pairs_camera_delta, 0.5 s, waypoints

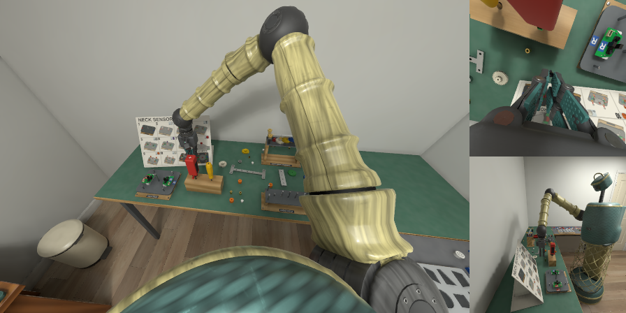R -228 -3 853, 1 72 69, -99 -8 10, 8. Base. Head -24 44. Camera 724, 0 -72 -69

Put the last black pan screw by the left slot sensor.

position x=-191 y=+22 z=-25 rotation rx=+0.4 ry=-0.4 rz=+0.3 grip=-8 | base forward=+0 left=+0 turn_left=+0.0
